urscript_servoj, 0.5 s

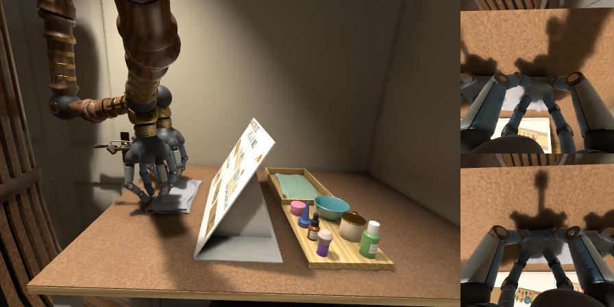R joints 27 64 -131 116 41 -72 74, 393 -30 45, 9 -2 -100, 82 56 7, 43, tips 0 -31 179, 31 0 178, 0 31 179, -31 0 179. L joints -36 -16 13 119 2 -98 -32, 423 126 44, 10 -1 -100, -56 83 -6, 44, tips 0 32 179, 32 0 179, 0 -32 179, -31 0 179. Torso joints 664. Base. Camera 505 -675 349, 17 95 -27, 99 -17 4
servoj([0.4779, 1.1244, -2.2933, 2.0231, 0.7158, -1.2644, 1.2941]) # right
rq_move(198) # right
set_thumb([0.000, -0.031, 0.179]) # right
set_index([0.031, 0.000, 0.178]) # right
set_middle([0.000, 0.031, 0.179]) # right
set_ring([-0.031, 0.000, 0.179]) # right
servoj([-0.6228, -0.2783, 0.2187, 2.0707, 0.0324, -1.7030, -0.5521]) # left
rq_move(198) # left
set_thumb([0.000, 0.032, 0.179]) # left
set_index([0.032, 0.000, 0.179]) # left
set_middle([0.000, -0.032, 0.179]) # left
set_ring([-0.031, 0.000, 0.179]) # left
set_torso([0.664])
set_base([0.000, 0.000, 0.0000])

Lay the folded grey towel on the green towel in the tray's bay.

servoj([0.4657, 1.0924, -2.3213, 1.9771, 0.6794, -1.2403, 1.3055]) # right
set_thumb([0.000, -0.031, 0.178]) # right
set_index([0.032, 0.000, 0.179]) # right
set_middle([0.000, 0.032, 0.179]) # right
set_ring([-0.032, 0.000, 0.179]) # right
servoj([-0.6244, -0.3007, 0.2108, 2.0282, 0.0360, -1.6298, -0.5484]) # left
set_thumb([0.000, 0.032, 0.178]) # left
set_base([0.000, 0.000, 0.0001])
